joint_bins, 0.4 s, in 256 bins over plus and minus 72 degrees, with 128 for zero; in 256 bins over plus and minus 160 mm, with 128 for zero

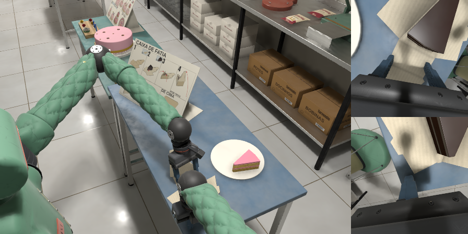R joints 123 46 -123 136 -78 69 -3, 528 -153 21, -2 0 -100, 99 -11 -2, 0. L joints 104 40 -104 122 97 -65 -4, 633 32 15, 3 -25 -97, -99 -11 0, 76. Torso joints 495. Camera 219 -611 960, 37 66 -65, 87 -49 0

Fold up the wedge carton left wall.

127 126 128 128 127 127 134 0 128 128 128 128 128 128 128 176 128
